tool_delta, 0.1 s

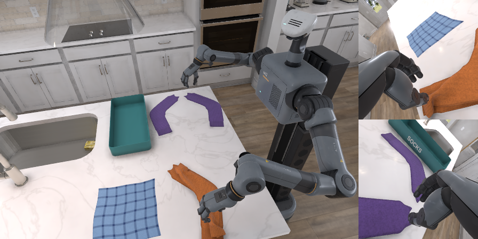R 36 799 1264, -1 100 0, -90 -1 -44, 35, tips 17 21 123, 26 73 125, 6 72 124, -15 72 121. L 84 785 399, 1 100 1, 99 -1 15, 35, tips 17 -21 124, 26 -72 124, 6 -73 124, -15 -72 121. Base. Camera 899, -3 66 75, 100 5 0

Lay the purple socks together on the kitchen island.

R500500500500500500501t500500500i500499500r500499500 L532491505497508499499t500501500i500500500m500500500r500500500 B500500500
